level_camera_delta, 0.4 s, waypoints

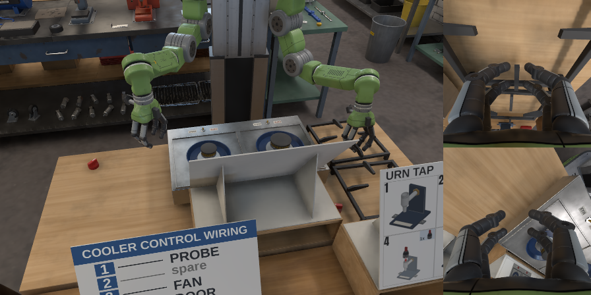R -239 691 828, 0 100 0, 54 0 84, 38, tips 18 -27 147, 18 27 146, -18 27 146, -18 -27 147. L 514 826 933, 5 97 -25, 98 0 21, 22, tips 18 19 146, 18 -19 147, -18 -19 147, -18 19 147. Base. Camera 880, 0 66 75, 100 1 0

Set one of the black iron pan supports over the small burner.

R500500500500500500501t500500500i500500500m500500500r500500500 L500502500500500500486t500493500i500508500m500508500r500492500 B500500500
